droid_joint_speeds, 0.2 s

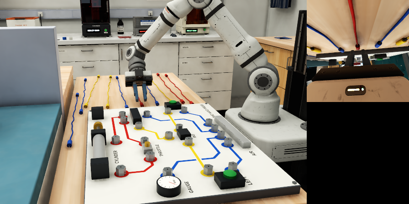R joints 30 34 103 44 77 38, 528 -95 33, 1 77 -64, -100 2 0, 22. Torso joints 393. Base. Camera 701 1074 402, -18 -93 -31, -98 19 0

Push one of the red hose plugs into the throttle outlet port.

[-0.03, 0.07, 0.04, 0.04, -0.10, -0.07, 0.80, 0.000, 0.000, 0.000, 0.00]
